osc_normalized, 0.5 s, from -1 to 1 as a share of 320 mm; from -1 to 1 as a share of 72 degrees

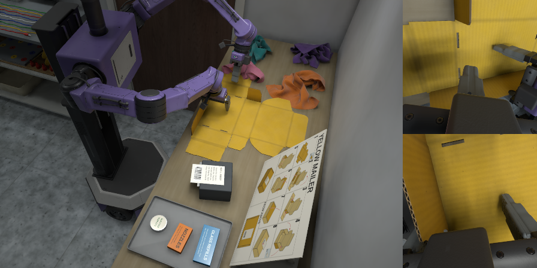R 500 52 817, 7 31 -95, 99 -14 3, 94. L 561 152 896, -7 -36 -93, -29 -89 37, 0. Base. Camera 635 -915 1766, -13 63 -76, 98 22 1

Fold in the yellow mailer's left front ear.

[0.000, 0.000, 0.000, 0.000, 0.000, 0.000, -1.00, -0.266, 0.141, 0.030, 0.218, -0.101, -0.273, 1.00, 0.000, 0.000, 0.000]
